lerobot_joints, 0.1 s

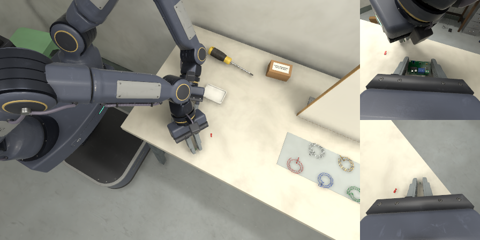R joints -44 67 -7 70 128 -58 103, 571 80 17, 48 -31 -82, -54 -84 0, 14. L joints 22 40 1 105 58 50 39, 489 150 15, 26 -83 -49, -95 -30 0, 59. Torso joints 419. Camera 612 -83 649, -19 33 -92, 88 47 -2
{"right_j1.pos": -43.8, "right_j2.pos": 66.7, "right_j3.pos": -6.7, "right_j4.pos": 69.7, "right_j5.pos": 127.7, "right_j6.pos": -58.4, "right_j7.pos": 102.9, "right_grip.pos": 12, "left_j1.pos": 21.5, "left_j2.pos": 39.8, "left_j3.pos": 1.2, "left_j4.pos": 105.4, "left_j5.pos": 58.0, "left_j6.pos": 50.2, "left_j7.pos": 38.8, "left_grip.pos": 53, "t1.pos": 419.4}

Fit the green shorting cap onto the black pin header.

{"right_j1.pos": -43.8, "right_j2.pos": 66.7, "right_j3.pos": -6.6, "right_j4.pos": 69.6, "right_j5.pos": 127.7, "right_j6.pos": -58.4, "right_j7.pos": 102.8, "right_grip.pos": 0, "left_j1.pos": 21.5, "left_j2.pos": 39.8, "left_j3.pos": 1.1, "left_j4.pos": 105.5, "left_j5.pos": 57.9, "left_j6.pos": 49.9, "left_j7.pos": 38.7, "left_grip.pos": 44, "t1.pos": 419.2}
